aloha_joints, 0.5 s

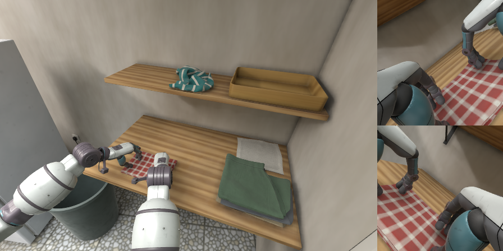R joints 36 14 -19 99 18 -52 2, 775 -85 812, 32 12 -94, 88 32 34, 33, tips 21 32 153, 30 85 154, 6 85 154. L joints 36 14 -20 99 18 -52 1, 778 79 812, 32 -12 -94, -87 34 -34, 33, tips 21 -31 153, 30 -85 154, 6 -85 154. Torso joints 502. Base. Camera 246 -393 1504, 78 26 -57, 33 -94 2
[0.630, 0.249, -0.344, 1.724, 0.319, -0.900, 0.021, 0.28, 0.021, -0.031, 0.153, 0.030, -0.085, 0.154, 0.006, -0.085, 0.154, 0.621, 0.248, -0.333, 1.734, 0.306, -0.914, 0.040, 0.28, 0.021, 0.032, 0.153, 0.030, 0.085, 0.154, 0.006, 0.085, 0.154, 0.502, 0.000, 0.000, 0.000]

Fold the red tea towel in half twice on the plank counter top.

[0.571, 0.260, -0.339, 1.801, 0.298, -0.915, 0.038, 0.31, 0.021, -0.028, 0.153, 0.030, -0.084, 0.154, 0.006, -0.084, 0.154, 0.560, 0.259, -0.327, 1.811, 0.286, -0.925, 0.055, 0.31, 0.022, 0.028, 0.153, 0.030, 0.084, 0.154, 0.006, 0.086, 0.154, 0.501, 0.000, 0.000, 0.000]
